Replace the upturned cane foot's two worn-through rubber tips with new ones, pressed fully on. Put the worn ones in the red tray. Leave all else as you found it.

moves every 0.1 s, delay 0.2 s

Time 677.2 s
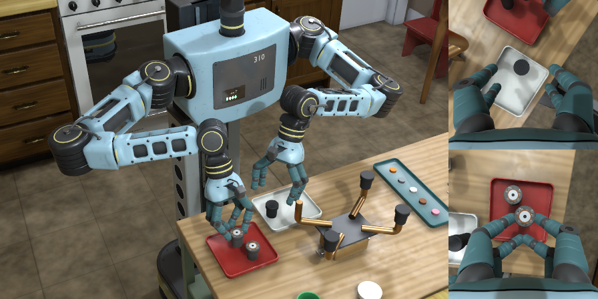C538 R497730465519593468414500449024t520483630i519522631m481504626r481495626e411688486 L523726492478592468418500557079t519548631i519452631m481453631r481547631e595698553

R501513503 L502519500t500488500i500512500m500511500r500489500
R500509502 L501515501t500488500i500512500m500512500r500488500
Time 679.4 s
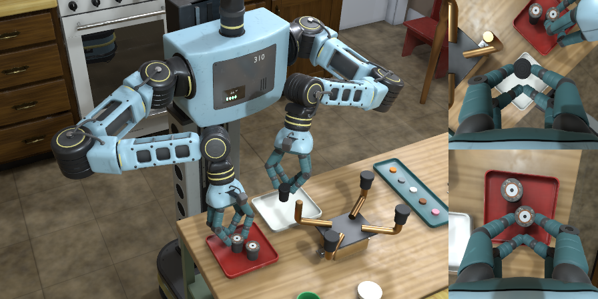C538 R497735466517593468414498449024t520483630i519522631m481504626r481495626e412690486 L529714486486592464406500535022t519518630i519480631m481494626r481506626e593691550

Rt499532482i501451464 L509473492499488499500
L505484496499493500500
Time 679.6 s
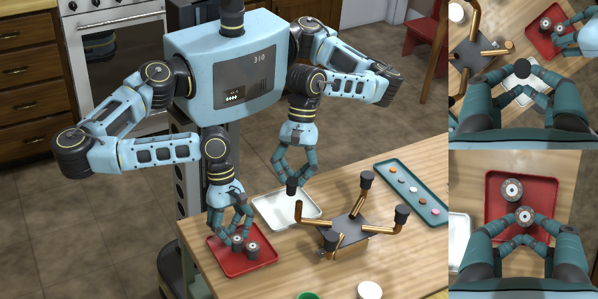C538 R497735466517593468414498449024t520483630i519522631m481504626r481495626e412690486 L532707483491592463403500524022t519518630i519480631m481494626r481506626e592686548

L503492499499496500500
hold
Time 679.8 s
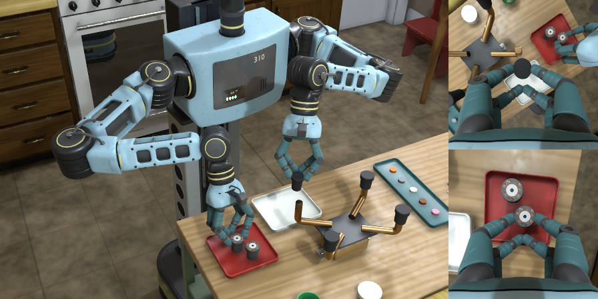C538 R497735466517593468414498449024t519483630i519522631m481504626r481495626e412690486 L534702481494592462401500516022t519518630i519480631m481494626r481506626e591683547

L501499501
hold
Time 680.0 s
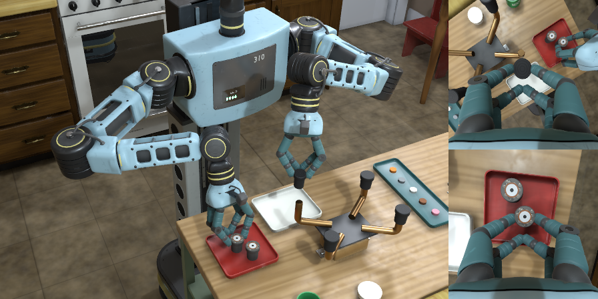C538 R497735466517593468414498449024t519483630i519522631m481504626r481495626e412690486 L534700481495592462401500514022t519518630i519480631m481494626r481506626e590682547

hold
hold
R500499501500499500500t500517493i501470487m500483489r500517489 L500500494500500499500
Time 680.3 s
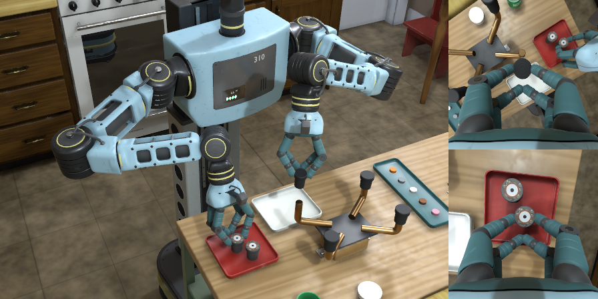C538 R497735466517593468414498449024t519483630i519522631m481504626r481495626e412690486 L535700481495592462401500513022t519518630i519480631m481494626r481506626e590681547

R500499501500498500500t500499500i500499500m500499500r500499500 L499501486
Rt500498500i500502500m500502500r500498500 L499503480500500498500
Rt500496500i500504500m500504500r500496500 L498506479
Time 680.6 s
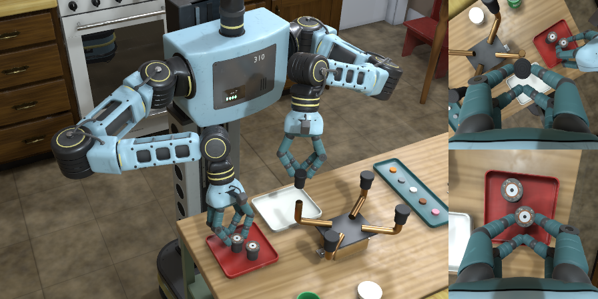C538 R497735466517593468414498449024t519482630i519523631m481504626r481495626e412690486 L535700480495592462401500513022t519518630i519480631m481494626r481506626e590681547

Rt500490500i500510499m500516502r500486502 L499508485
Rt500485500i500513499m500521503r500480503 L500510492
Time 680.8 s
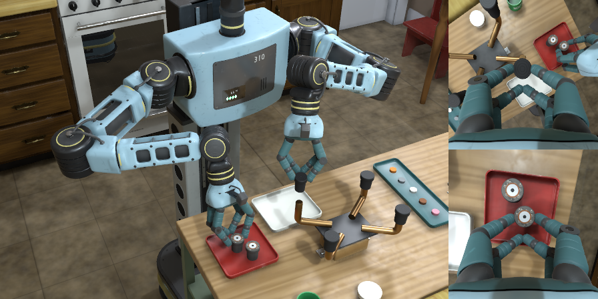C538 R497735466517593468415498447028t519480631i519524632m481506627r481493627e412690486 L534700477496592462401501513022t519518630i519480631m481494626r481506626e588681545

R501498502t500490500i500508499m500520503r500480503 L501512498
R501496502i500501500m500514503r500486503 L501514501
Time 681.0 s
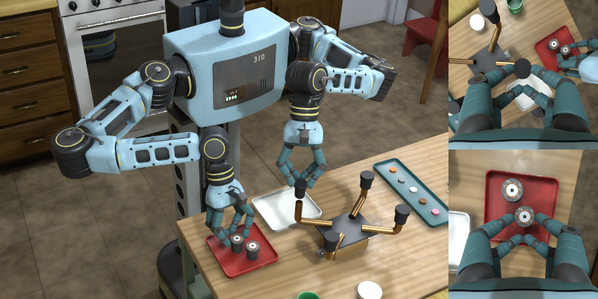C538 R497735465518593468415498447034t519477631i519527632m481509627r481490627e412690486 L534702473497593462401502513022t519518630i519480631m481494626r481506626e586681544

R500491501m500508502r500492502 L500515501
R500488501t500501500i500497500m500505501 L500515502
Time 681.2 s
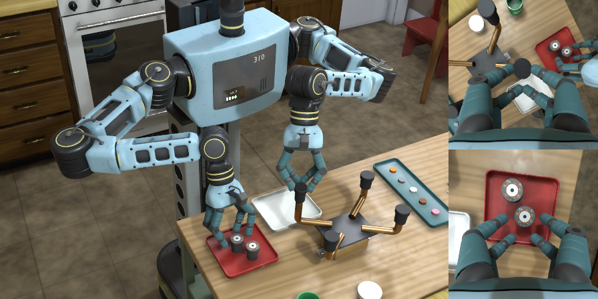C538 R497735465517593469415498447051t519468631i519535631m481523629r481477629e412690486 L534704473497592462401502513022t519518630i519479631m481494626r481506626e586682544

R500489501r500497500 L500511502
hold
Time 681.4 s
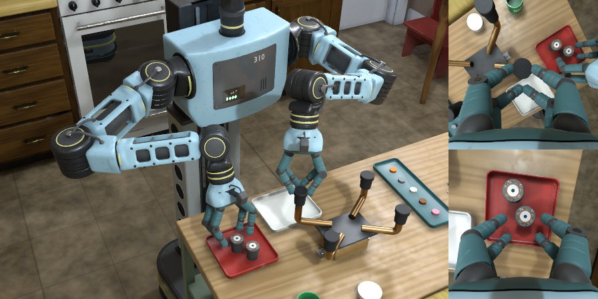C538 R497734466517593468415498447050t519467631i519534631m481529631r481471631e412689486 L534706473497592462401502513024t519518630i519479631m481494626r481506626e586683544

Rr500499500 L501504501
hold
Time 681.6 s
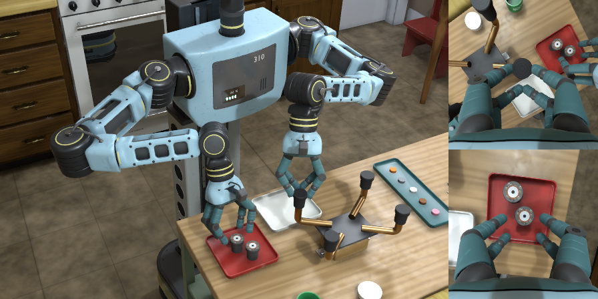C538 R497732466518593468415498447049t519468631i519533631m481531631r481469631e412689486 L534708473497592461401502513025t519518630i519478631m481494626r481506626e586684544

hold
Lt500486495i500526489
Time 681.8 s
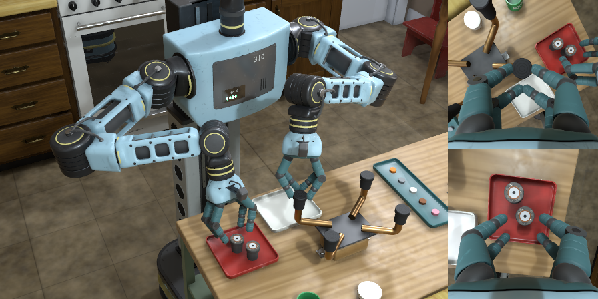C538 R497731466518593468415498447048t519468631i519532631m481532631r481468631e412689486 L534709473497592461401502513025t519519630i519478632m481494626r481506626e587684545

Lt500477489i500539478m500520487r500480487
L501502501t500465479i500552459m500533471r500467471
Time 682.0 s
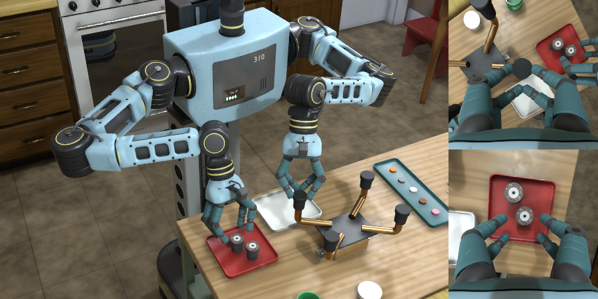C538 R497731466518593468415498447048t519468631i519532631m481532631r481468631e412689486 L534709473497592461401502513025t519519630i519478632m481494626r481506626e587685545

L500504501t500463476i500553454m500535467r500465467
L500507501t500462476i500554453m500535467r500465467
L500510501i500554452m500535467r500465467
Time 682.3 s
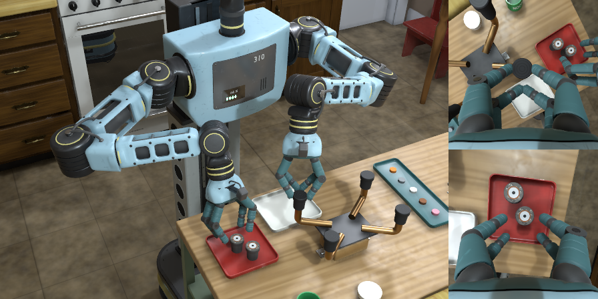C538 R497731466518593468415498447048t519468631i519532631m481532631r481468631e412689486 L534709473497592461401502513024t519518630i519478631m481495626r481505626e587685545

L500512500
L499514500
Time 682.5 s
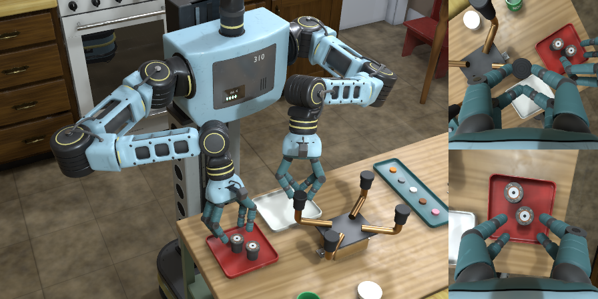C538 R497731466518593468415498447048t519468631i519532631m481532631r481468631e412689486 L534709473497592461401502513024t519518630i519478631m481495626r481504625e587685545

L499515500t500462475i500554453
L499513500
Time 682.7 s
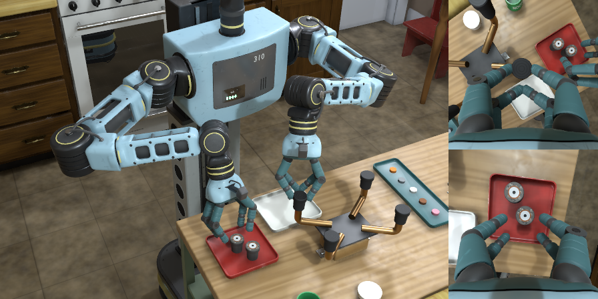C538 R497731466518593468415498447048t519468631i519532631m481532631r481468631e412689486 L534710473497592461401502513024t519518630i519478631m481495626r481504625e587685545

L500509500502501500500
L500509500
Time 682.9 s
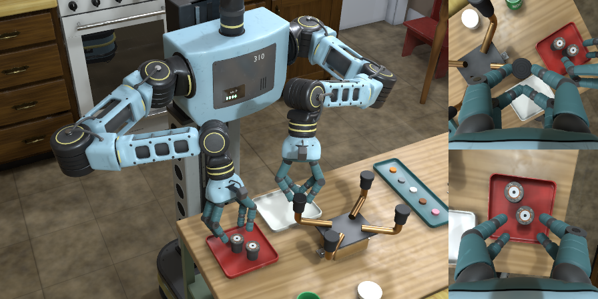C538 R497731466517593468415498447048t519468631i519532631m481532631r481468631e412689486 L534711473497592461401502513024t519517630i519478631m481495626r481504625e587686545

hold
hold
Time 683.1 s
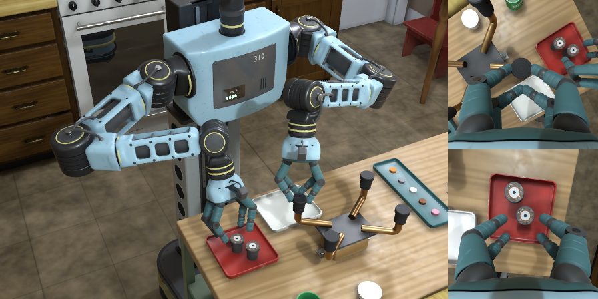C538 R497731466518593468415498447048t519468631i519532631m481532631r481468631e412689486 L534711473497592460401503513024t519517629i519477631m481495626r481504625e587686545

L500505500t499465478i500554457m500534470r500467470
L499502501t499469483i500549466m500529478r500472478
L499499502t499474488i500544475m500522485r500478485
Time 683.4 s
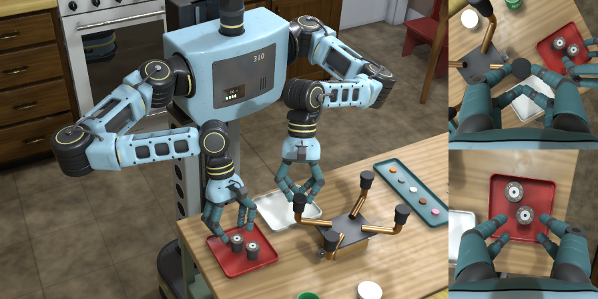C538 R497731466518593468415498447048t519468631i519532631m481532631r481468631e412689486 L534711473497592460401503513024t519517629i519477631m481495626r481504625e587686545

L499497502t500477490i500539479m500518489r500482489
L499496503t500479491i500536482m500515491r500485491
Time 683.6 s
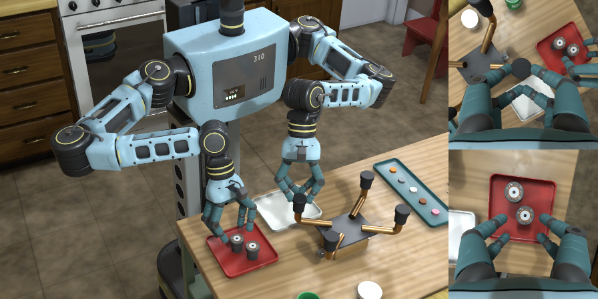C538 R497731466517593468415498447048t519468631i519532631m481532631r481468631e412689486 L534711473497592461401503513024t519517629i519477631m481495626r481504625e587686545

Lt500481493i500534485m500513493r500487493
Lt500482493i500532486m500512494r500488494
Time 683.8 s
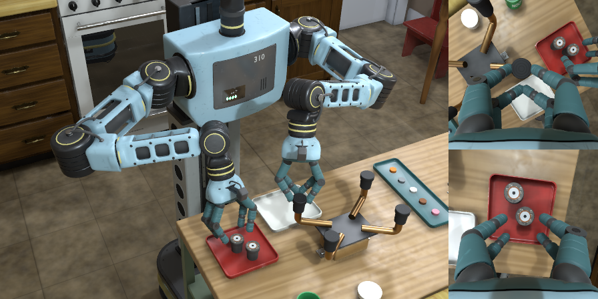C538 R497731465517593469415498447048t519468631i519532631m481532631r481468631e412689486 L534711473497592461401503513024t519518630i519477632m481495626r481505626e586686545

Li500531487m500511495r500489495
Lt500483494i500530487m500510495r500490495
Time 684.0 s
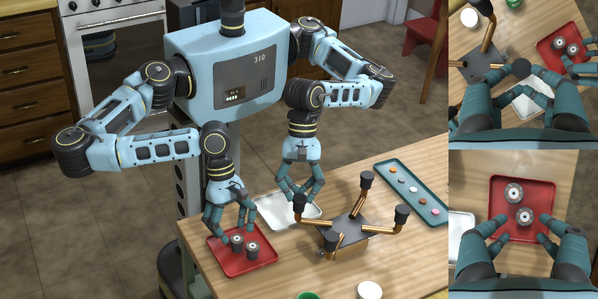C538 R497731465517593469415498447048t519468631i519532631m481532631r481468631e412689486 L534711473497592462401502513025t519518630i519477632m481494626r481505626e586686544

Li500530488
R500497502t500492500i500508500m500508500r500492500 Lt500492497i500516495m500505497r500495497
R500493502 L499498502500502500500t500500499i500501500m500500499r500500499
R500488502 Lt500502500i500498500m500498500r500502500
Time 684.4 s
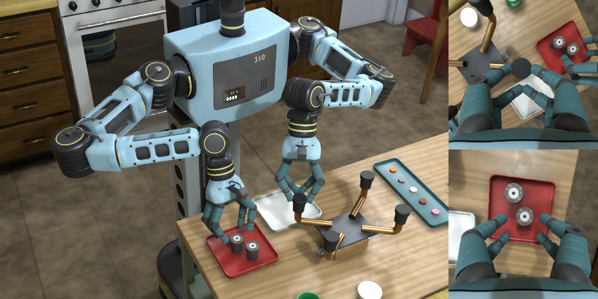C538 R497731465517593469415498447048t519468631i519532631m481532631r481468631e412689486 L534711473497593462401502513025t519518630i519477632m481494627r481505627e586686544

R500484502m500504500 Lt500504500i500496500m500496500r500504500
R500480501 Lt500511500i500492499m500485502r500515502
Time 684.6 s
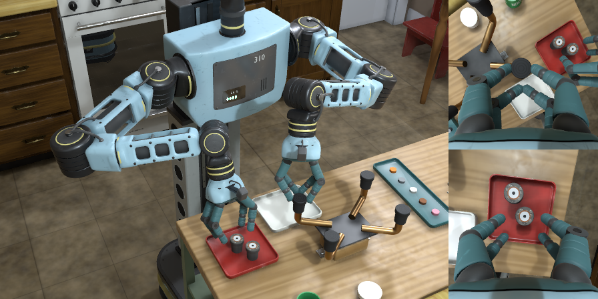C538 R497731465517593469415498447058t519463631i519537631m481536631r481464631e412689486 L533711473497593463401502513027t519518630i519475632m481493627r481506627e586686544

R500476501 L500498501t500521501i500480498m500472504r500528504
R501472501 L501493501t500517501i500484499m500473504r500528504
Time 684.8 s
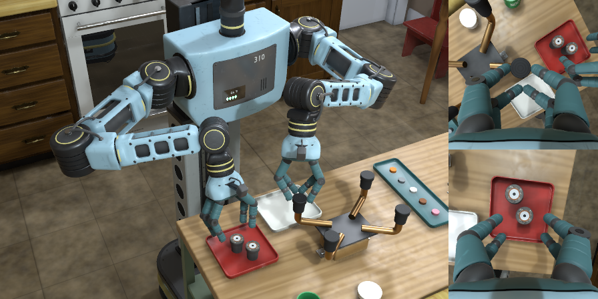C538 R497728466518593468415498447063t519460631i519540631m481539631r481461631e412688486 L533710473497593463401502515031t519520630i519473632m481492627r481508627e586686544

R501470501 L501485502i500492499m500479502r500521502
R501469501 L501473505t500504500r500512501e500484499
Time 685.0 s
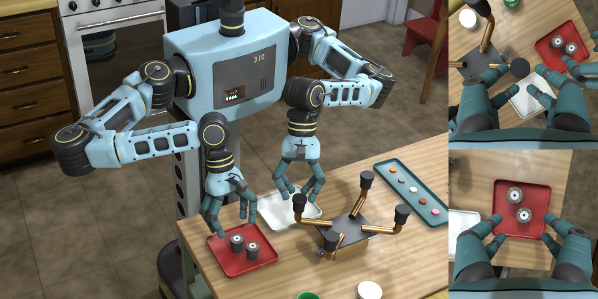C538 R497726466518593468415498447063t519460631i519540631m481539631r481461631e412687485 L533710473497593463401502515039t519525630i519470632m481486628r481513628e586685544

R500469501 L501459511i500502500
R500470502 L501450520i500502500m500497500
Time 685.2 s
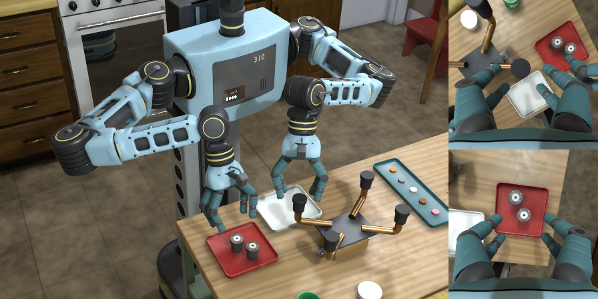C538 R497722466518593469415498447064t519460631i519540631m481540631r481460631e413686484 L533709473497593463401502515064t519538631i519458631m481468631r481531631e586685544

R500475502 L502448530e508470507
R501479502 L503454533e513467512
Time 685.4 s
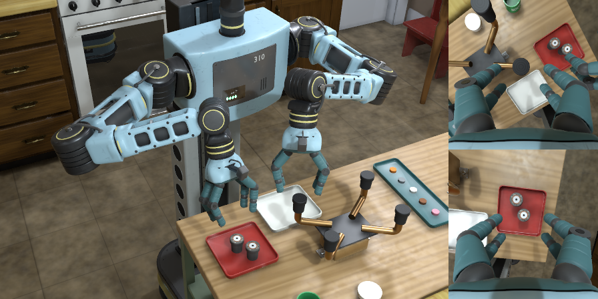C538 R497715465518593469415498447064t519460631i519540631m481540631r481460631e414685484 L533703474497593462401502515065t519540631i519458631m481462631r481538631e586681544

R501483502 L504463530e513465514
R501487501 L503475522500500500500e510473512
